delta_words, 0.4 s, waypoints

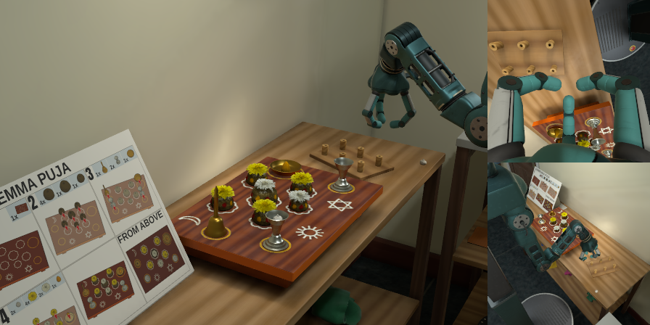R 358 624 1682, 0 100 -1, 10 -1 -100, 26, tips 0 -21 137, 19 11 136, -18 10 136. Base. Camera 763, 1 40 92, 100 -3 0

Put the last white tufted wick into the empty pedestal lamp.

R right 101 down 35 away 73 cw 6t500500500i501500500m500500500 B500500500
